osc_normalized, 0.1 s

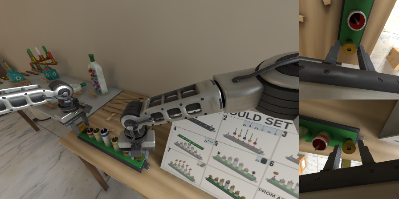R 303 125 842, 0 0 -100, 32 -95 0, 40. L 344 439 842, 0 0 -100, -99 14 0, 40. Base. Camera 124 27 1244, 78 25 -58, 30 -95 0

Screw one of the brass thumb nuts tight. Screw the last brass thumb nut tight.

[0.000, 0.000, 0.000, 0.000, 0.000, 0.340, 0.27, 0.000, 0.000, 0.000, 0.000, 0.001, 0.340, 0.27, 0.000, 0.000, 0.000]
